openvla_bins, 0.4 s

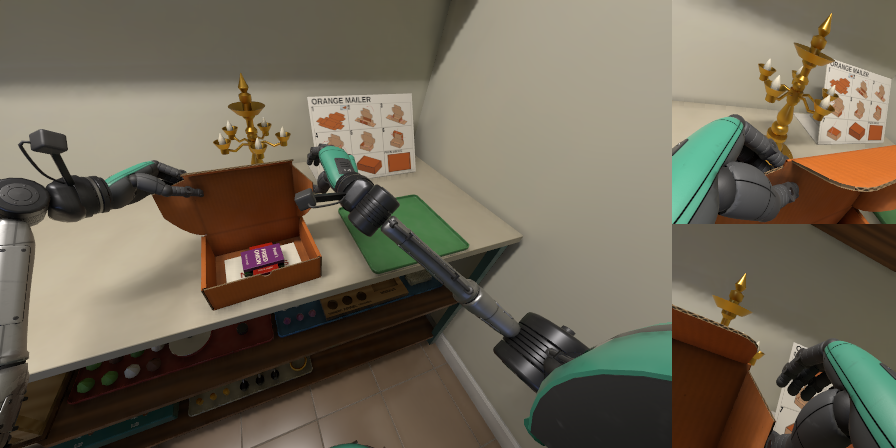R -51 -112 532, -46 6 89, -5 -100 5, 43, tips 13 18 124, 21 77 125, 4 76 125, -12 77 121, -28 79 109. L -285 -70 482, 80 22 56, 25 72 -64, 0, tips 15 -41 124, 20 -54 125, 2 -50 125, -13 -47 121, -27 -49 109. Base. Head -19 33. Camera 1288, 5 -75 -65

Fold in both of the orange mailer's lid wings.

109 135 122 101 124 85 120 130 128 129 128 128 128 128 128 128 128 128 128 128 128 128 128 128 128 128 128 128 0 128 128 128 128 128 128 128 128 128 128 128 128 128 128 128 128 128 128 128 128
